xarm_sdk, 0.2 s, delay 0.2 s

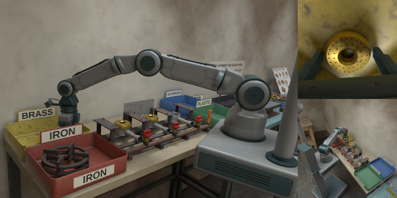R 723 226 -7, 0 -1 -100, 46 -89 1, 91. Base. Camera -30 960 470, 44 -86 -26, -87 -48 9
arm.set_servo_cartesian([722.9, 225.5, -7.0, 179.6, 0.0, 27.4])
arm.set_gripper_position(705)
base.move(0.0, 0.0, 0.0)

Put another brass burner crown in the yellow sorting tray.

arm.set_servo_cartesian([721.9, 223.7, 22.5, 179.6, 0.0, 27.3])
